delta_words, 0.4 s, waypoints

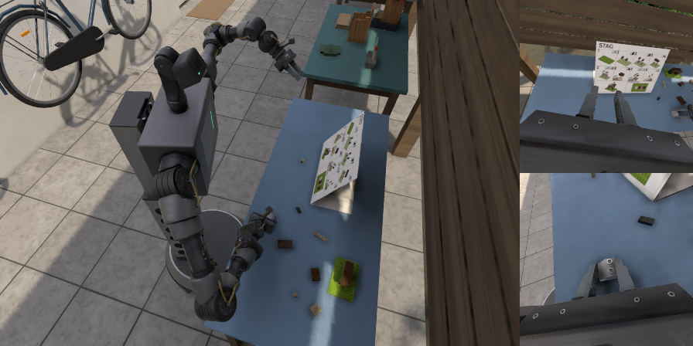R 43 1151 658, 36 63 69, 89 0 -46, 31. L 183 780 1192, 71 57 -40, -49 0 -87, 30. Base. Camera 1170, 0 79 62, 100 0 0

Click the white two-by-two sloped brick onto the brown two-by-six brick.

R right 14 up 30 near 11 cw 4 close 9 L right 0
